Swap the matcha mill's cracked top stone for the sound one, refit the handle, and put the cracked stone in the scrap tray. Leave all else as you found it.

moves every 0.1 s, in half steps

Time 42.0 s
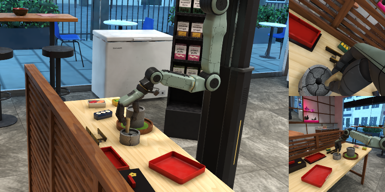C518 R493677680500600500404500473018t519535649i527573651m505572650r484569646e597632731

Rt500503499i500497499m500499500r500495500
Rt501510498i500493498m500500499
Rt501516497i499490498m500498499
Ri499490497m500497498
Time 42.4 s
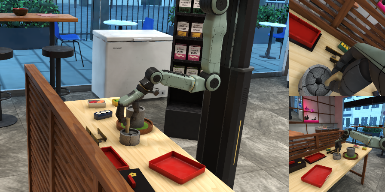C518 R493677680500600500404500473015t519538649i527572651m505572650r484565646e597632731

Ri499489497
Rm501496498
Rt502513496
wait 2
R500482500
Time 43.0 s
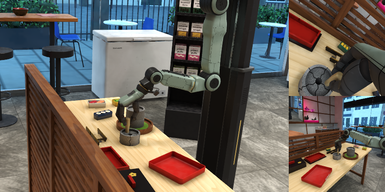C518 R493677680500600500404500473015t519538649i527572651m505572650r484565646e597632731

R501462502
R502438504
R505420513502496499500t502514496
R514418535502486499500t502516496i499488496m500496498
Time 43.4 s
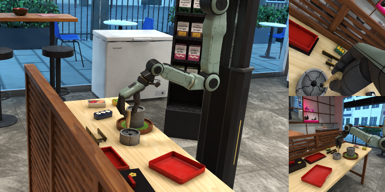C518 R493665681500600500404500472015t519538649i527572651m505572650r484565646e595632730

R523430557500476500500t502518495i499487495m500495498
R531450570500472500500i499486495
R533468575499470498500t503518494
R531478576501468497500
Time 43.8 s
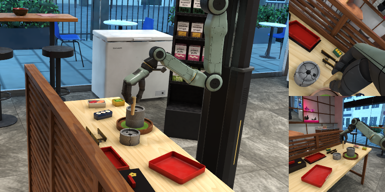C518 R498653694499600500410499456015t519538649i527572651m505571650r484565646e600632730

R531480576502468499500
R532482573502470499500
R532488573502472499500
R526498563501476497500
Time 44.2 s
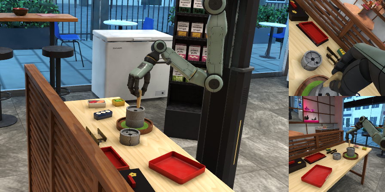C518 R506649712499600500424499434015t519538648i527572651m505571650r484565646e602632726

R512518534501486497500
R502526510
R500516500t503514496i500489496m500496498
Rt503513497i500489497m500497499
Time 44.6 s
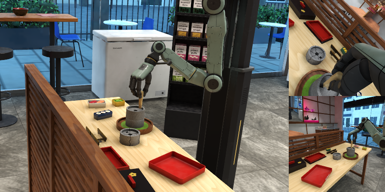C518 R508653716500600500429500430015t519538648i527572651m505571649r484565646e602632725

hold
Rt502513497
R500502500500502500500
R499506498500506500500
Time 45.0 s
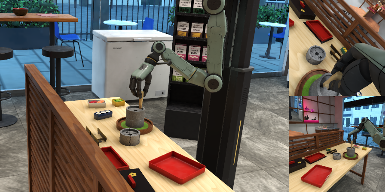C518 R508653716500600500428500430015t519538649i528572651m505571650r484565646e602632725

R499510498500510500500
R501510497500512500500
R501510497500510500500
R500510500
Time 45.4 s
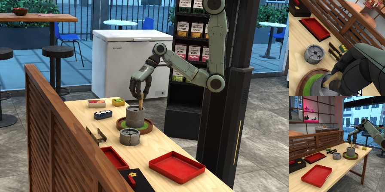C518 R508655716500600500424501436015t519538649i528572651m505571650r484565646e605631725

R500512500
R500512500
R500510500
R500510500
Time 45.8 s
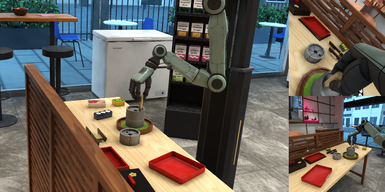C518 R508657716500600501423501436015t519538649i528572651m505571650r484565646e607631725

R500510500
R500510500
R500510500
R500510500
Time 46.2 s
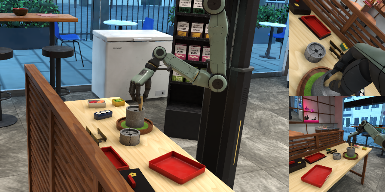C518 R508660716500600501423501436015t519538649i528572651m505571650r484565646e608631725

R500510500
R500512500
R500512500
R500510500
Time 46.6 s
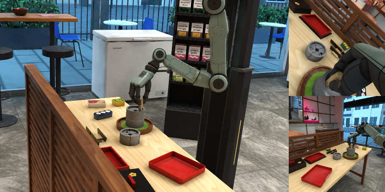C518 R508662716500600500423501436015t519538649i528572651m505571650r484565646e608631724

R500508500t502514496i499489496
R500500500t503516495i499488495m501496498
Rt503518494i499487495
Rt503518495
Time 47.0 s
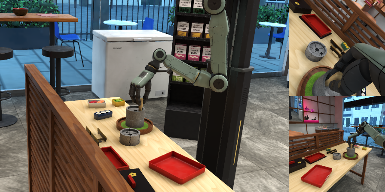C518 R508662716500600501423501436014t519538649i528572650m505571649r484565646e609631724

hold
hold
hold
Rt503517495i499487496
R500498500t501508498i499494498m500498499
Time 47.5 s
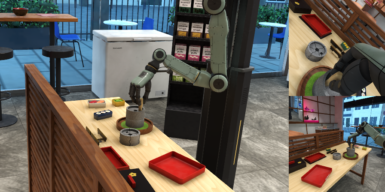C518 R508662716500600501423501436014t519538649i528572651m505571649r484565646e609631724

Rt500499500i500500499m500501500
R500498500i500501500r500501500
Rm500501500
Rt500499500i500501500m500501500r500502500
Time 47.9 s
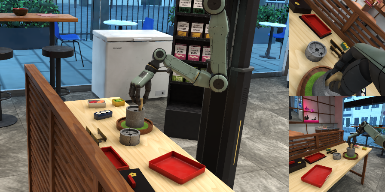C518 R508662716500600501423501436018t519536649i528574651m505573650r484565646e608631724

Ri500501500m500502500r500502500
Rt500495500i500505500m500505500r500506500
Rt500493500i500509500m500508500r500512500
Rt500491500i499510499m500510500r500517500
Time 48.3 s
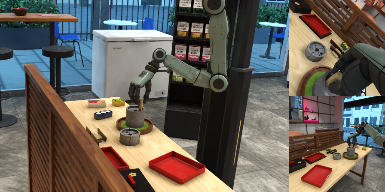C518 R508662716500600501423501436028t519532649i528579651m505578650r484572646e608631724

Rt501490500i499510499m500511500
Ri500508500m500509500r500511500
Rt501500500i500502500m500502500r500504500
R500486500t500502500m500499500r500502500
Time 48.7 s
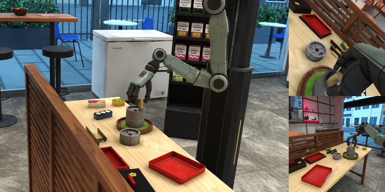C518 R508662716500600501423501436047t520523649i527589650m505589650r484588646e608631724

R500464500t500498500i500502500m500502500r500504500
R497444488500502500500t500493500i500507500m500507500r500508500
R492434469t500490500i500510500m500510500r500510500
R484460446500504500500t500489500i500510500m500511500r500511500
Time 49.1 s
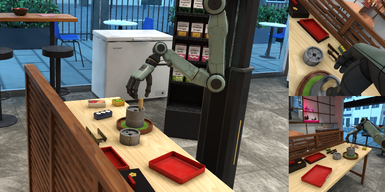C518 R507653714500600501422500437054t520520649i527593650m505593650r484594646e604631726

R478506425498506501500t500489500i500510500m500511500r500511500
R475538413497504499500t500489500i500511500m500511500r500511499
R473548407498504501500t500489500i500511500m500510500r500510499
R473552407498506501500t500489500i500511500m500510500r500510500
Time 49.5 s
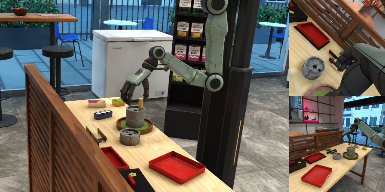C518 R502656694500600501420501440085t520504649i527609650m505609650r484609645e601632729

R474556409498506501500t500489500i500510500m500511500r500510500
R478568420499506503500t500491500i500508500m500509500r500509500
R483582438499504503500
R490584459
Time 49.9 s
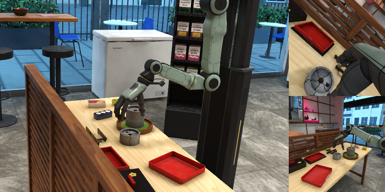C518 R497670677500600501418501443110t519492649i528620650m505620650r484621645e596632730

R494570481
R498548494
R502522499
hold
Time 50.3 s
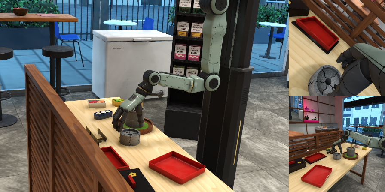C518 R496681674500600500418500443110t520492649i528621650m505621650r484621645e596632730

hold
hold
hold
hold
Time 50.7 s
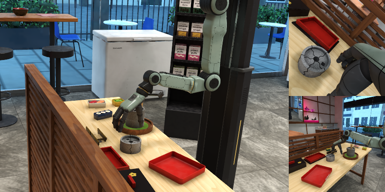C518 R496681674500600500418500443110t520492649i528621650m505621650r484621645e597632730

R501502480
R503502455500496500500
R504500431500492500500
R505500416500492500500
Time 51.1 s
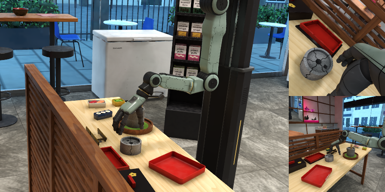C518 R497681665500600500419500441110t520491649i528620650m505621650r484621645e593632729

R505500429500494500500
R504500451498494501500
R503500475
hold
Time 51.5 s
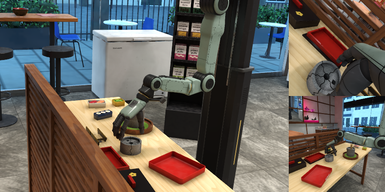C518 R498681654499600500422500438110t520491649i528620650m505621650r484621645e588632726

hold
hold
R501500493499498498500
R501498487
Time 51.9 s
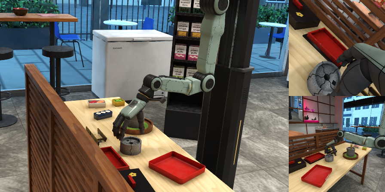C518 R498681653500600500422500437110t520491649i528620650m505621650r484621645e588632726

R501498482500498500500
R502500484500496500500
hold
hold
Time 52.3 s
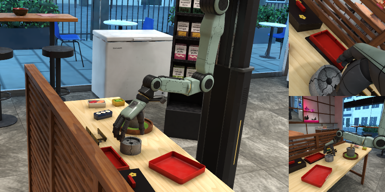C518 R498681650500600500423500436110t520491649i528620650m505621650r484621645e587632725

hold
R499520498
R499540498
R500546500
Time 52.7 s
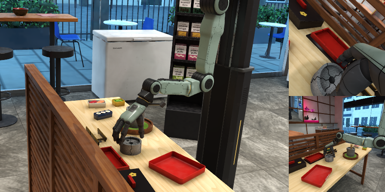C518 R498687650500600500423500436110t520491649i528620650m505621650r484621645e587632725

R500540500
R500522500
hold
hold
Rt500501500i500499500m500498500r500498500
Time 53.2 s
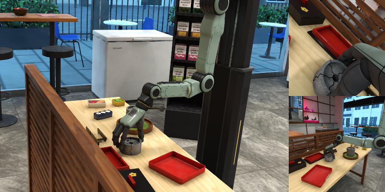C518 R498691650500600500423500436110t520492649i528620650m505621650r484621645e587632725

Rt500505500i500496500m500495500r500495500
Ri500496500m500495500r500495500
Rt500504500i500496500m500495500r500495500
Rt500503500i500496500m500495500r500495500
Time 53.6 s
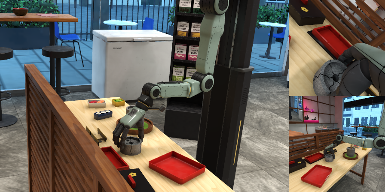C518 R498691650500600500423500436099t520497649i527615650m505614650r484615645e587632725

Rt500504500m500495500r500495500
Rt500499500i500497500m500495500r500495500
Rt500505501i500498500m500499500r500496500
Rt500518501i500492501m500496500
Rt501531500i499485501m500492499
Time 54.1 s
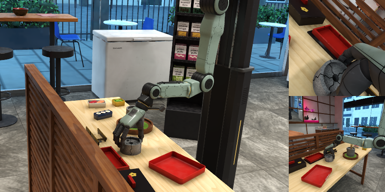C518 R498691650500600500423500436094t520499649i527613650m505612650r484609645e587632725

Rt501533499i499482501m500490499
Rt501533499i499481501m500488500
Rt501532499i499480501r500499500
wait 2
R497484499
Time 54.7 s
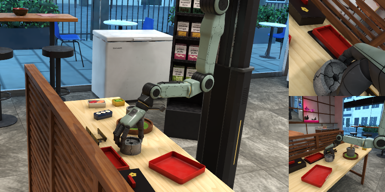C518 R499691650500600500423500436092t520501649i527613650m505612650r484608645e587632725

R499464498
R504432494
R514408488500498500500
R536414472500492500500
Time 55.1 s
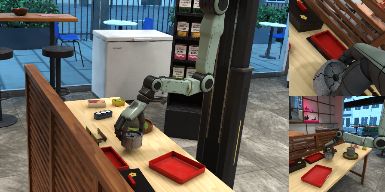C518 R500679649500600500424500435092t520501649i527613650m504612650r484608645e587632725

R557434455500488500500
R572462443500486500500
R576482439500484500500
R580494437500482500500
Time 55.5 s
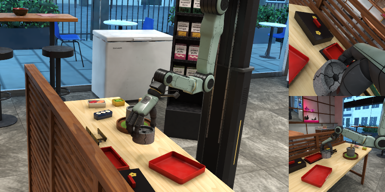C518 R514671637500600500431500428092t520501649i527613650m504612650r484608645e588632725

R580494437499482498500
R580496437499484498500
R578494438497484499500
R580494437497484499500
